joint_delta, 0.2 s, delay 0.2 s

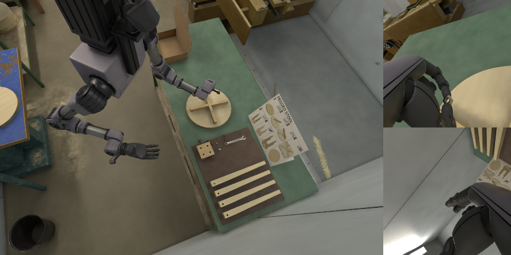R joints -50 15 135 0 25 -172, 310 -285 1374, 53 17 83, 81 18 -56, 96, tips 15 -12 123, 26 105 124, 5 106 125, -16 106 122, -40 102 103. L joints 3 6 76 -31 -84 98, 401 427 979, 0 0 -100, 8 -100 0, 1, tips 15 -35 108, 22 -56 109, 5 -45 62, -12 -43 56, -28 -40 50. Torso joints 738. Base. Camera 591 -509 2409, -12 38 -92, 91 42 5

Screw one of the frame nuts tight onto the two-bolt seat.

R500500500499500500500t500500500r500500500 L579469403530356749499t502493497i499508495m500500500r500500500l500501501 B500500500
